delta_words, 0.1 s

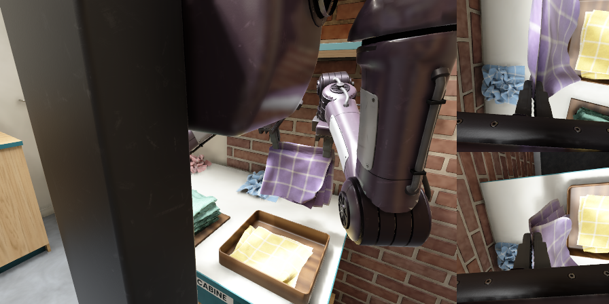R 302 221 665, 18 94 29, -52 34 -78, 3. L 166 223 750, 28 93 22, -52 34 -78, 3. Base. Camera 530, 0 32 95, 100 -1 0

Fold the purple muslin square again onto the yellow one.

R right 1 near 1 tipaway 0 open 1 L left 2 away 2 tipaway 0 open 1 B500500500
